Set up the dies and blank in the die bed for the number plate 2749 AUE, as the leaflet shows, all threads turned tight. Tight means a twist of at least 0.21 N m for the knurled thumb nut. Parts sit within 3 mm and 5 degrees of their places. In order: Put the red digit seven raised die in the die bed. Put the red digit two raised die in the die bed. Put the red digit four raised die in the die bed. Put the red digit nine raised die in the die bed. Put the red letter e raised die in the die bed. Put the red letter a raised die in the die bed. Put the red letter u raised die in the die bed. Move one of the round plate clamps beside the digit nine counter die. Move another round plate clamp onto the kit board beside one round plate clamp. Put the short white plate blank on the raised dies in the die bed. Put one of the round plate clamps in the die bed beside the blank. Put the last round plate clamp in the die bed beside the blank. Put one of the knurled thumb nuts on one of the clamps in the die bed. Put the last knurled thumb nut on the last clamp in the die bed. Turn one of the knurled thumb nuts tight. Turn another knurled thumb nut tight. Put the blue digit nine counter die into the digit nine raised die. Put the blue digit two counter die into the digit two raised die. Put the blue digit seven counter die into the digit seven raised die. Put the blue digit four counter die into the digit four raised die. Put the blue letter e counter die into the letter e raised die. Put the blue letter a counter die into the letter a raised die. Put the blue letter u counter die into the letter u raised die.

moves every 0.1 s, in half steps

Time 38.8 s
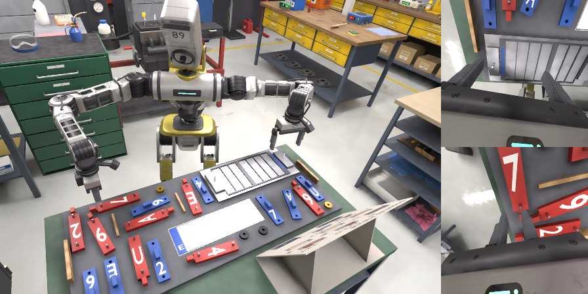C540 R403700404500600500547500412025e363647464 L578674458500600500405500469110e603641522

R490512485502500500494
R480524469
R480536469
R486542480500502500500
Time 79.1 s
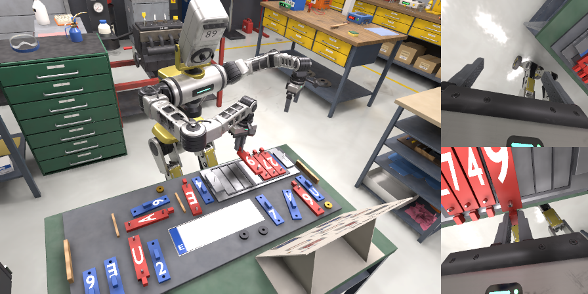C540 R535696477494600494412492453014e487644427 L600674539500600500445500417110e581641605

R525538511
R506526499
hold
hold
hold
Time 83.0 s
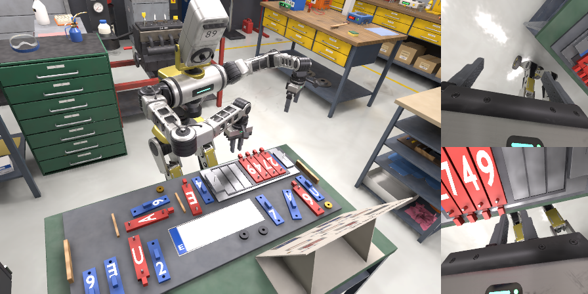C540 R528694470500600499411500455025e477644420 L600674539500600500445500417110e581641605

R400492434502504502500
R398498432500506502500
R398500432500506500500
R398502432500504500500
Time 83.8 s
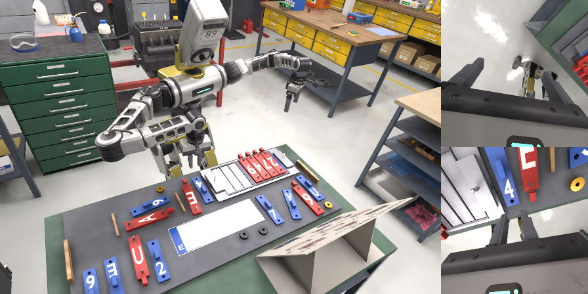C540 R486694442500600500408500461025e420646412 L600674539500600500445500417110e581641605

R448530467500502502500
R468530480
R485518490
hold
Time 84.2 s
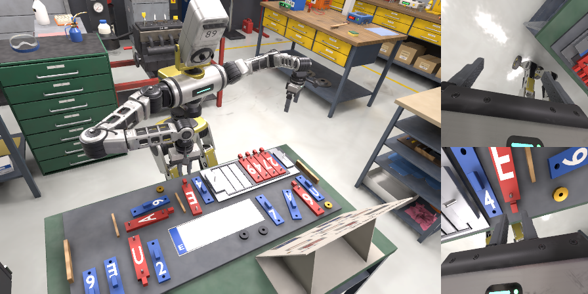C540 R478700437499600500408499462025e409647416 L600674539500600500445500417110e581641605

hold
hold
hold
R502514500
R502528500
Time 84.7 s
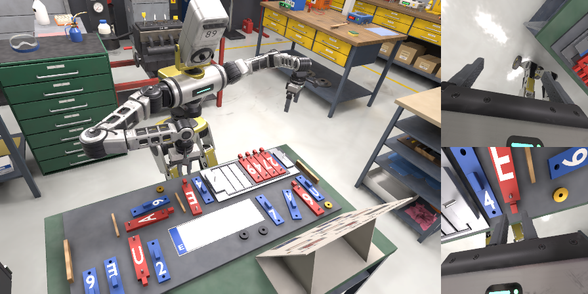C540 R478701437499600500408499462025e409648416 L600674539500600500445500417110e581641605

R500538500
R500540500502500498500
R500538500
R500530500
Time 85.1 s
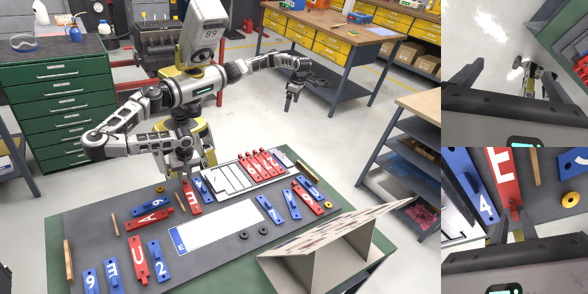C540 R478709437500600501408500462025e409650417 L600674539500600500445500417110e581641605

R500518500
hold
hold
R500498500500500500475
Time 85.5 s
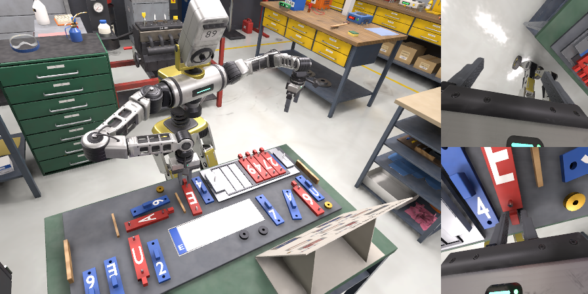C540 R478711437500600501408500462025e409651417 L600674539500600500445500417110e581641605

hold
hold
hold
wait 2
R502478500
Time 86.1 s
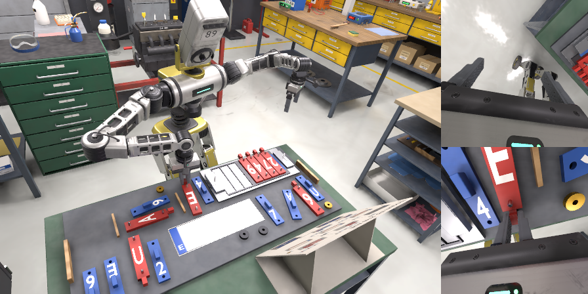C540 R478711437500600501408500462014e409651417 L600674539500600500445500417110e581641605

R506452503
R519430513e526476487
R533420526498498502500e552472474
R555436545497496504500e597476466
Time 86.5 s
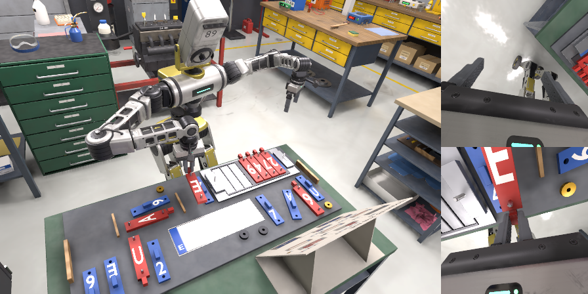C540 R483696441499600500408499461014e415647414 L600674539500600500445500417110e581641605

R575462562497494504500
R588484570496492503500
R588498570496492503500
R575512562497494504500
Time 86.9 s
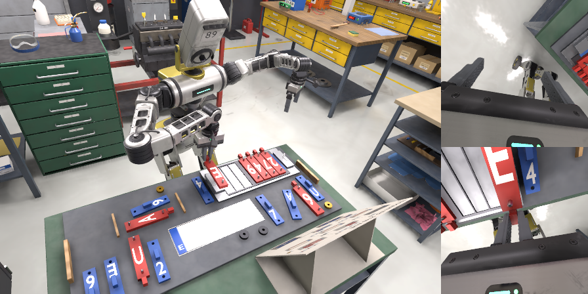C540 R501693456496600497410495456014e446645410 L600674539500600500445500417110e581641605

R558522550498494502500
R535532529
R515534512498498500500
R502522502
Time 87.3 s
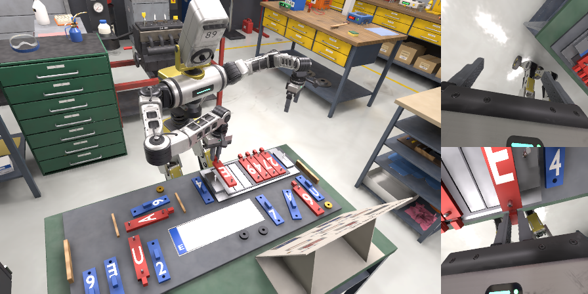C540 R507700461494600496411493454014e460648412 L600674539500600500445500417110e581641605

hold
R500500500
hold
R500502500
R500510498
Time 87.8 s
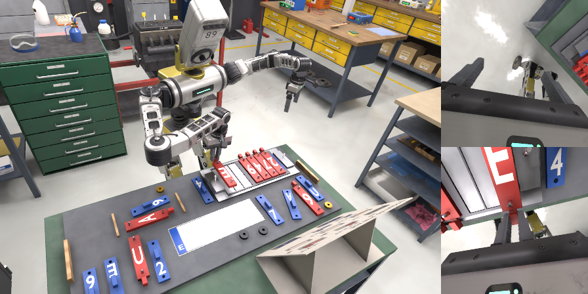C540 R507700461495600496411493454014e460649412 L600674539500600500445500417110e581641605

R500520498498498500500
R500524500
R500524502
R500522500
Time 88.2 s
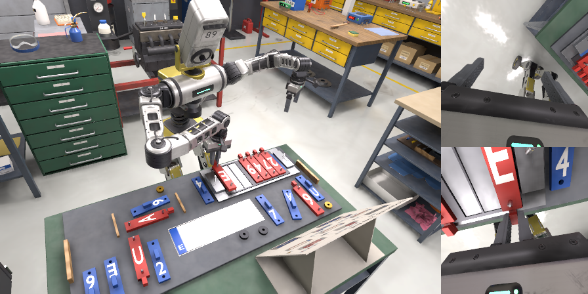C540 R507706461494600495412493453014e460651413 L600674539500600500445500417110e581641605

R500516500
R500510500
R502504502
R501500504
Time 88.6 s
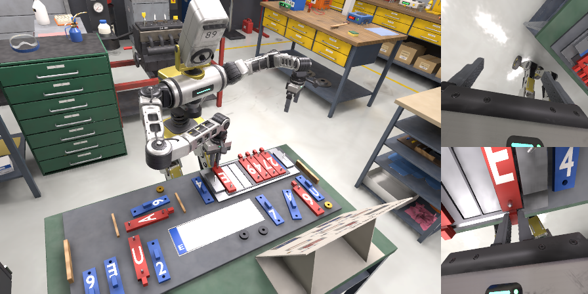C540 R507708462494600495412493454014e460653413 L600674539500600500445500417110e581641605

R501500506
R501500504503500496500
R502500502505500495500
R502502502507500493500
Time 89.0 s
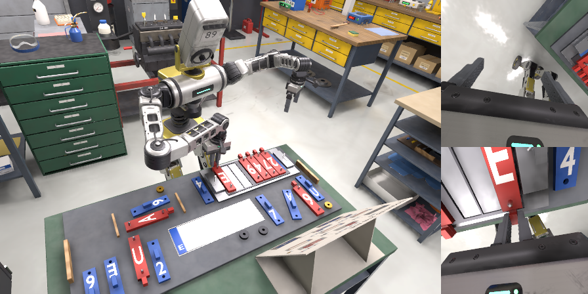C540 R507708462496600497411495454014e459653413 L600674539500600500445500417110e581641605

R502504502507498491500
R500504500507498493500
R500502500
R500502500
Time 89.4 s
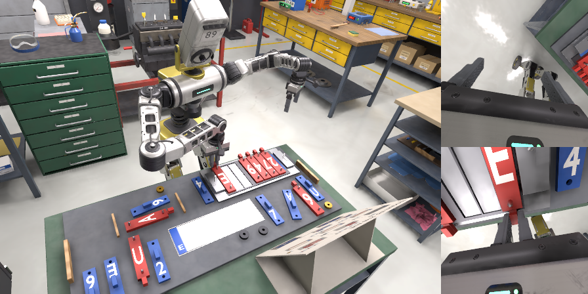C540 R507708462500600500411500454014e455654412 L600674539500600500445500417110e581641605

hold
hold
R500500500
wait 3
R500500500500500500510
R500500500500500500508
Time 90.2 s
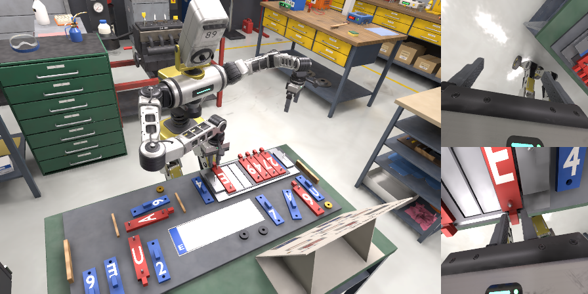C540 R507708462500600501411500454023e455654412 L600674539500600500445500417110e581641605

hold
hold
R500494500
R500476500
R500458500
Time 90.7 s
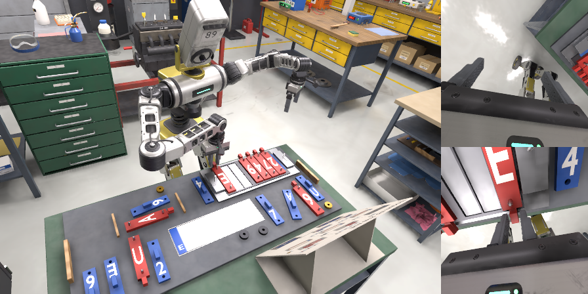C540 R507706462500600501411500453022e455653412 L600674539500600500445500417110e581641605

R500446500
R500442500500500500503
R500452498
R500468500
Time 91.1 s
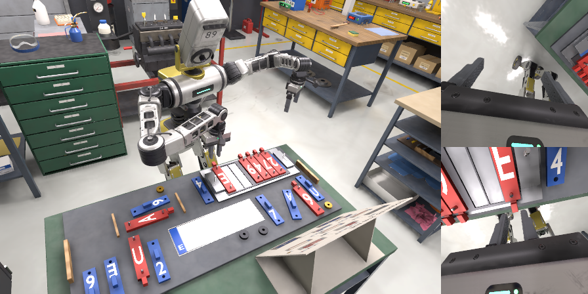C540 R507695462500600500411501453025e456647411 L600674539500600500445500417110e581641605

R500484500
hold
hold
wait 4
R500502502
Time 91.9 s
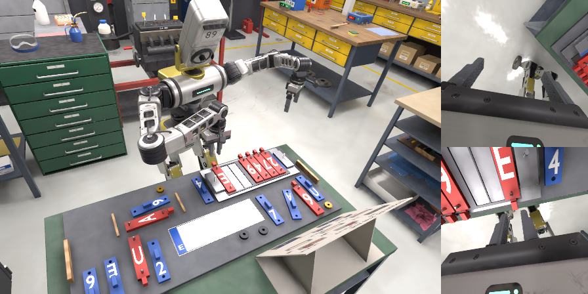C540 R507693462500600500411500453025e456646411 L600674539500600500445500417110e581641605

hold
hold
hold
B500500503
B500500515
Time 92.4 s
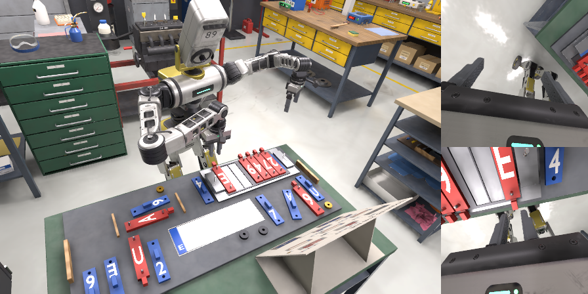C540 R507693462500600501412500453025e456646411 L600674539500600500445500417110e581641605

B500500532
R502500500 B500500548
L499500504 B500500558
R502500502 B500500560
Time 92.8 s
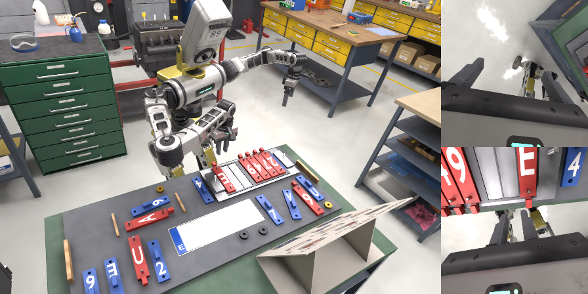C540 R516693467500600501418500442025e472646410 L598674556500600500456500410110e570641618

B500500555
B500500543
L500500498 B500500526
R498500498
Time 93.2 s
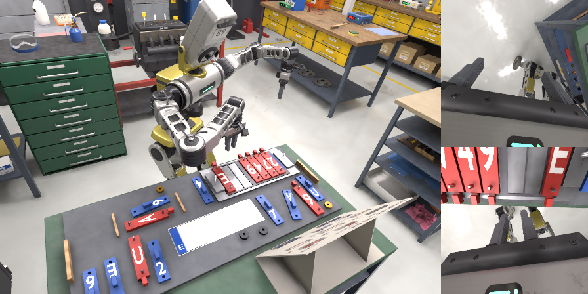C540 R524693474500600500427500432025e488646411 L593674572500600499468499405110e558642631

L501500496
hold
hold
hold
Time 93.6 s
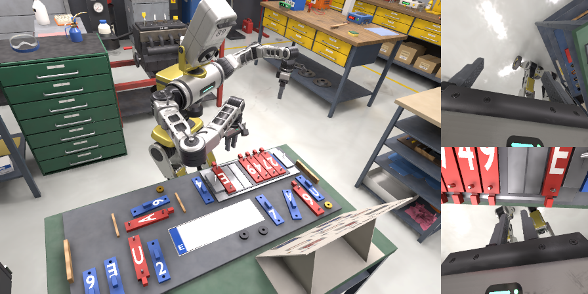C540 R524693473500600500427500432025e488646411 L593674571500600500468500405110e558641630

R483500478500508500500
R464498453500520500500
R445498428500538500500
R433500413500554500500
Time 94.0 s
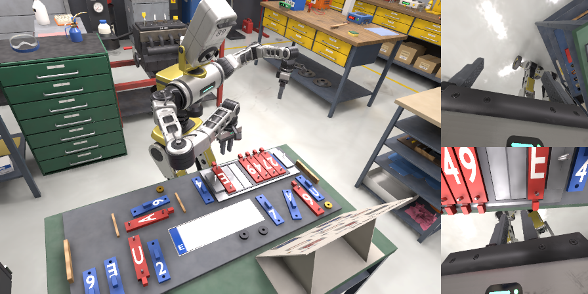C540 R517693464500600500417501444025e475646406 L593674572500600500468500405110e558641630

R424500401500568500500
R421500397500578502500
R419502397500586502500
R419500395500590502500
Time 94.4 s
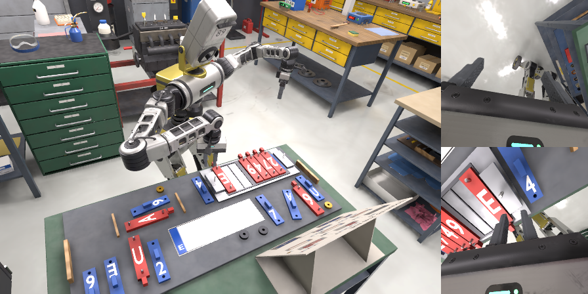C540 R501693442501600501400501498025e439646404 L593674572500600500468500405110e558641630

R419500395500592502500
R419500395498590502500
R421502395498586502500
R423504397500578502500e418490556
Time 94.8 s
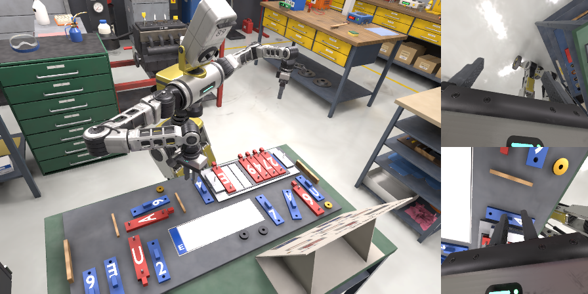C540 R483693419500600500420500560025e411643416 L593674572500600500468500405110e558641630

R428514406500566500500e439494549
R438526417498552500500e457500537
R455532440498534502500
R472532464500520502500
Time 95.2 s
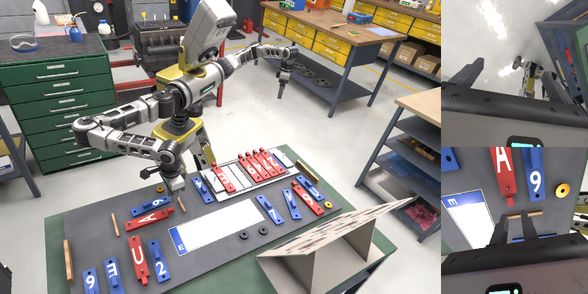C540 R470698402500600500450500587025e401642424 L593674572500600500468500405110e558641630

R488520484500510500500
hold
hold
hold
hold
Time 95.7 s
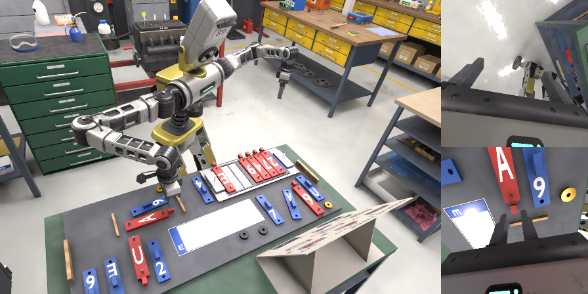C540 R468700400500600500454500589025e400642425 L593674572500600500468500405110e558641630

R500512500
R502526500
R502536500
R502540500498500502500
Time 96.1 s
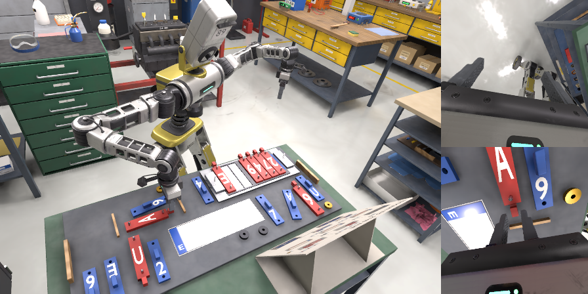C540 R469705400500600500454500589025e401642424 L593674572500600500468500405110e558641630

R500536498
R500530500
R500518500
hold
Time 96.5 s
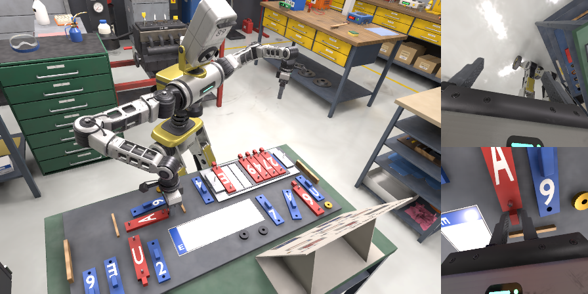C540 R469711400499600499454500589025e402641423 L593674572500600500468500405110e558641630

hold
R500498500500500500475
hold
hold
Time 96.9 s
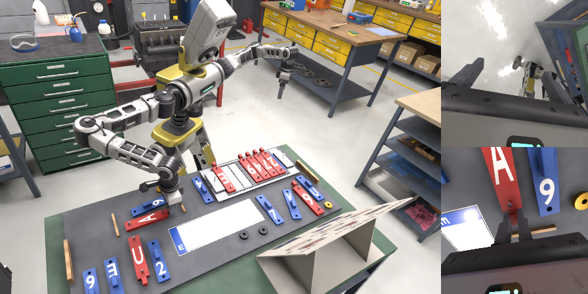C540 R469711400500600500454500589014e402642423 L593674572500600500468500405110e558641630

hold
R500500500
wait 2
R502474502
R507444509500498500500
R521422527500492500500
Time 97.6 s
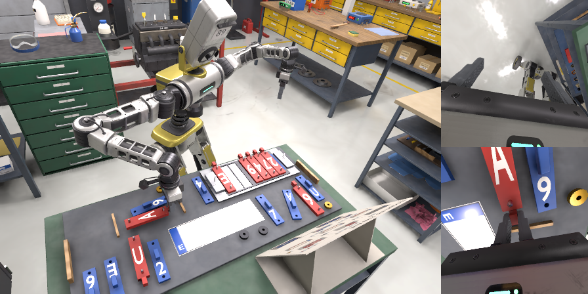C540 R469706401500600499454501589014e401641423 L593674572500600500468500405110e558641630

R538418547502482502500
R559442572502466502500
R573472592502450502500
R580490601502438502500
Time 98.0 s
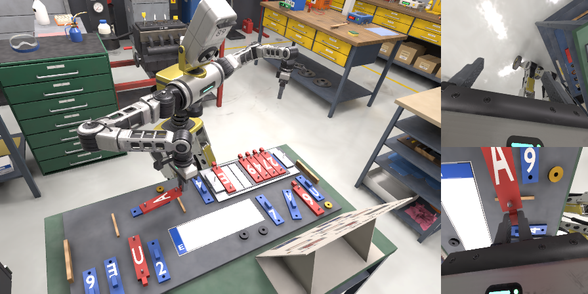C540 R481693415499600500434500575014e410643417 L593674572500600500468500405110e558641630

R582498601501432504500
R582500601501428504500e633512439
R582500601501426504500e650508451
R580500601499424504500e662504467
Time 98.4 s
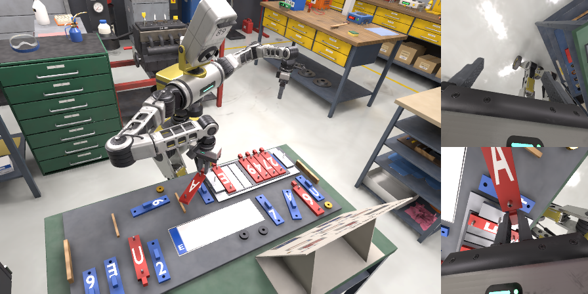C540 R498693438496600499405496531014e437645404 L593674571500600500468500405110e558641630

R582502601500424502500
R582500599500428502500
R580502599500434502500
R575510592500446502500
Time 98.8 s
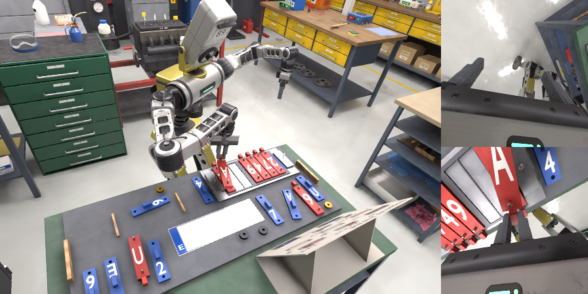C540 R516693459495600496403494477014e474647406 L593674572500600500468500405110e558641630

R564520579500458502500
R540532548500470500500
R518538518500482498500
R506526503
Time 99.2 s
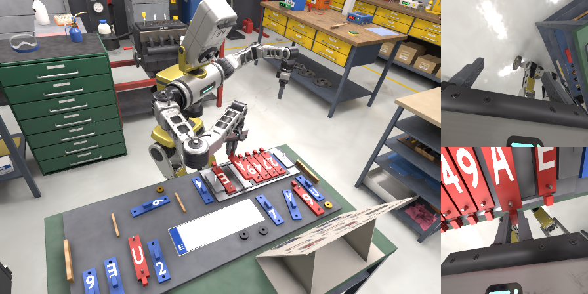C540 R525699471495600494412493454014e490650413 L594674572500600500468500405110e558641630

hold
R500500498
hold
hold
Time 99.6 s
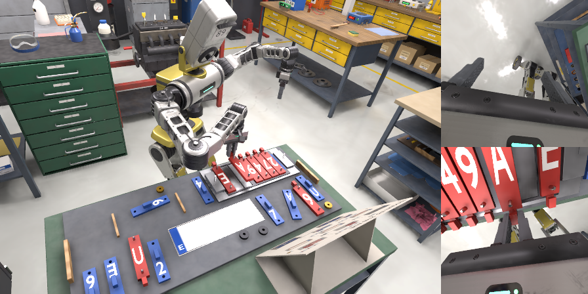C540 R525700471495600495412493454014e490651413 L593674572500600500468500405110e558641630

hold
R500508498498500500500
R501518496
R500524498
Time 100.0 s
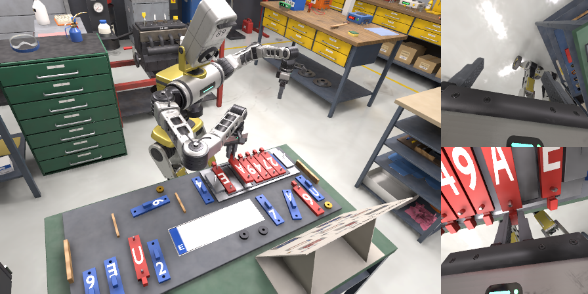C540 R525703470495600494412493454014e490652413 L593674572500600500468500405110e558641630

R500524498
R500522500
R500516500
R500508502
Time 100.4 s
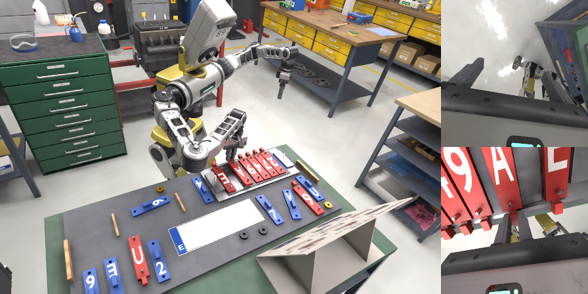C540 R525707470495600494412493454014e489654413 L593674572500600500468500405110e558641630

R502504502
R501502504
R501500506
R501500504502500498500
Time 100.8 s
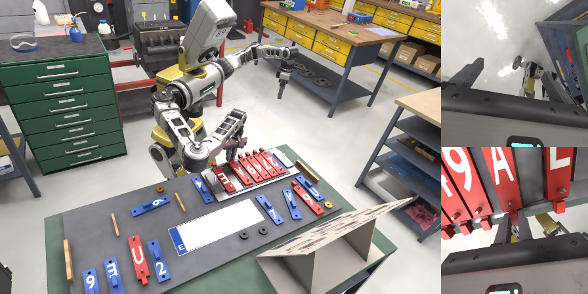C540 R525708471495600494411493454014e490655413 L593674572500600500468500405110e558641630

R500500502505500495500
R500502500507500493500
R500504500507500493500
R500504500505500495500
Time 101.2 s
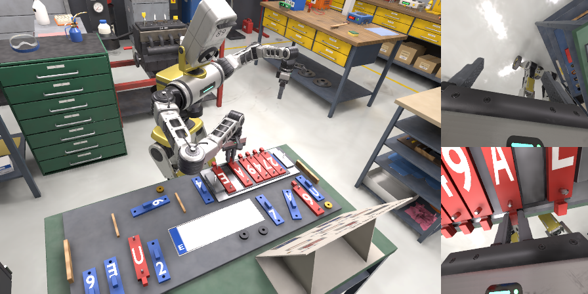C540 R525708471500600499411499454014e486656411 L593674572500600500468500405110e558641630

R500502498
hold
hold
R500502498500500500510
R500502498500500500508
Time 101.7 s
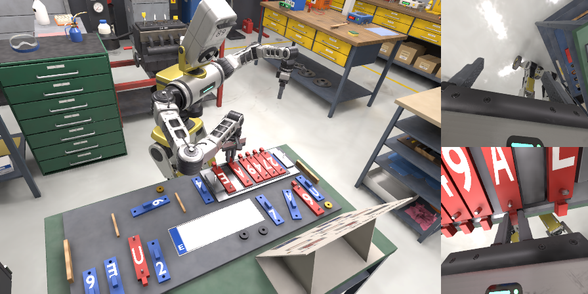C540 R525708471501600499411500454015e485656411 L593674572500600500468500405110e558641630

hold
hold
R498486500
R497460496
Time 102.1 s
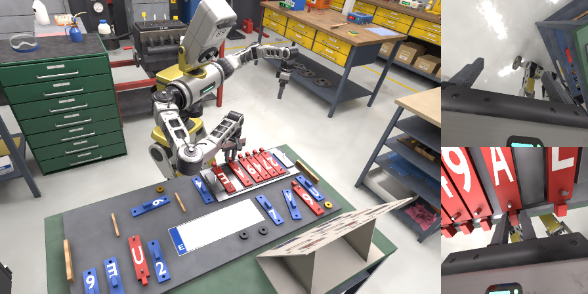C540 R525708471500600499411500454022e485655411 L593674572500600500468500405110e558641630

R489438478e483460490
R476430452e447452473
R462442422500500500503
R451468399
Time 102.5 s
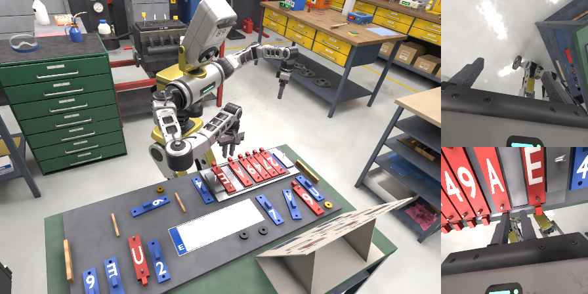C540 R520694461501600499411500454023e474647406 L593674572500600500468500405110e558641630

R444488388
R443496384
R443500384500502502500
R443500384
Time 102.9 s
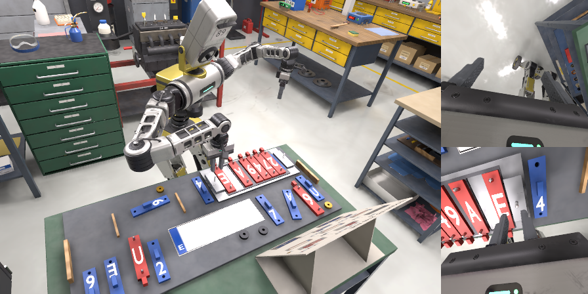C540 R508693436501600500411500454025e444646403 L593674572500600500468500405110e558641630

R443500384
R443500384
R443498382498502500500
R443498382
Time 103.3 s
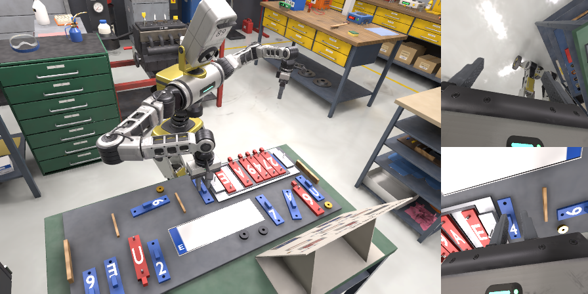C540 R496692410500600500411500455025e424645409 L593674572500600500468500405110e558641630

R443500384
R445500384
R445500384
R445500384500502502500
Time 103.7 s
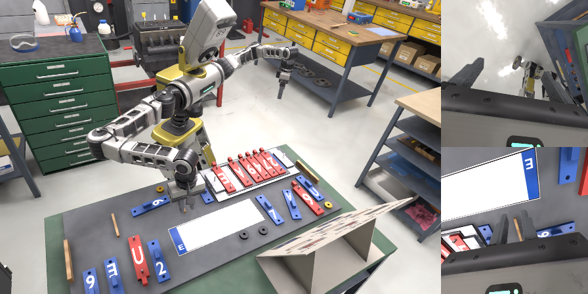C540 R483692385500600500410500456025e416644412 L593674572500600500468500405110e558641630

R445500384
R445500382
R445500382498500500500
R445502382498502500500
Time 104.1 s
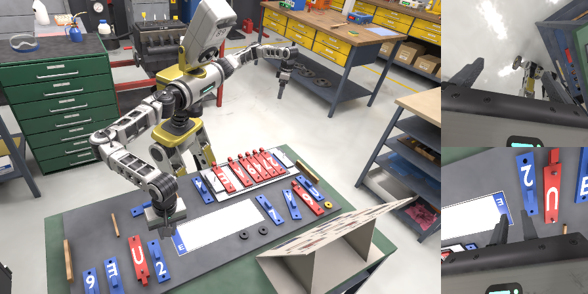C540 R470692360500600500410500457025e420645410 L593674572500600500468500405110e558641630

R450510391e553500477 Le498500500
R458518404
R466524419
R477532445
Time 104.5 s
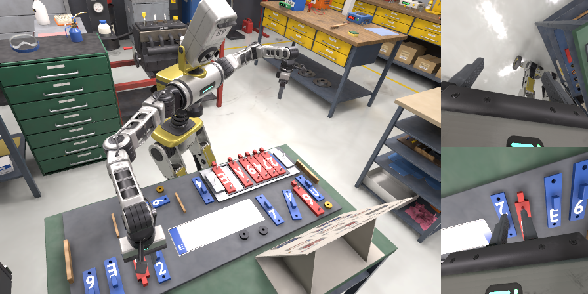C540 R460696339500600500409501458025e433645405 L593674572500600500468500405110e558641630

R490528466
R498516486
hold
hold
